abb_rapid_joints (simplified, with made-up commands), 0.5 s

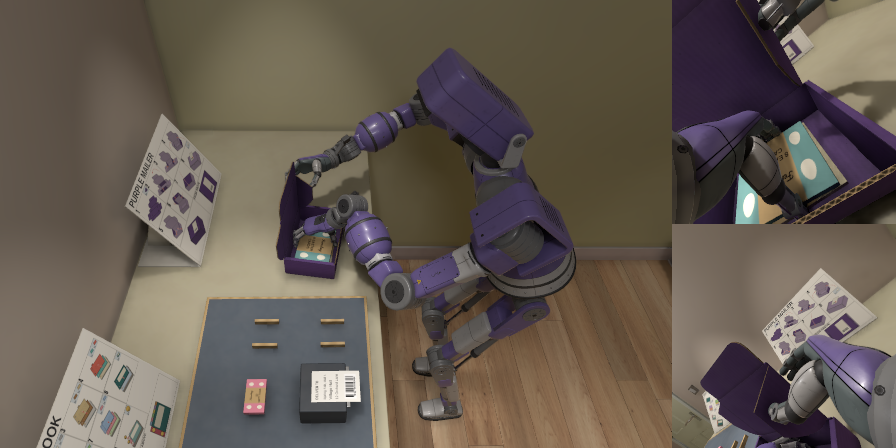R joints 57 65 -58 94 23 18 125, 552 -202 1012, 23 96 -14, 97 -23 5, 45, tips 15 17 124, 21 77 126, 4 77 126, -12 77 122. L joints 63 3 -63 89 7 -82 57, 502 -101 860, 2 -1 -100, -99 14 -2, 96, tips 15 13 122, 21 -105 123, 4 -106 125, -12 -106 121. Torso joints 466. Base. Camera 447 903 2048, 0 -67 -74, -100 -1 1
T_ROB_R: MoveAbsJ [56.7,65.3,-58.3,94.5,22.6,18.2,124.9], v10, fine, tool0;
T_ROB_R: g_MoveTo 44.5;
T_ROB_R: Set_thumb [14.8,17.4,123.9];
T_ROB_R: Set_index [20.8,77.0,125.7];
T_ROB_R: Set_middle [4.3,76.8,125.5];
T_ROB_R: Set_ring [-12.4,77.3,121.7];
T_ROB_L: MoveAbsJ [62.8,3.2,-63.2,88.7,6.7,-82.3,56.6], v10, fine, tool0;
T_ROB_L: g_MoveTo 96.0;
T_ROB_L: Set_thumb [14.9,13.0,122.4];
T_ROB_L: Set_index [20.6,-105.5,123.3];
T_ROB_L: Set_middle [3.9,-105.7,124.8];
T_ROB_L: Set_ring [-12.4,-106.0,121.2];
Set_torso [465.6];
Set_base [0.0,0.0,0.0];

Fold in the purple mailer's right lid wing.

T_ROB_R: MoveAbsJ [57.4,61.8,-57.8,95.4,22.7,14.0,123.4], v60, fine, tool0;
T_ROB_R: g_MoveTo 44.8;
T_ROB_R: Set_thumb [15.0,17.1,124.9];
T_ROB_R: Set_index [20.7,77.6,125.2];
T_ROB_R: Set_middle [4.3,77.0,124.7];
T_ROB_R: Set_ring [-12.4,77.4,121.8];
T_ROB_L: MoveAbsJ [62.1,3.3,-63.9,87.2,5.9,-80.9,57.0], v20, fine, tool0;
T_ROB_L: g_MoveTo 89.1;
T_ROB_L: Set_thumb [15.6,-16.2,125.1];
T_ROB_L: Set_index [20.5,-80.5,127.3];
T_ROB_L: Set_middle [4.0,-96.6,125.8];
T_ROB_L: Set_ring [-11.9,-100.7,122.4];
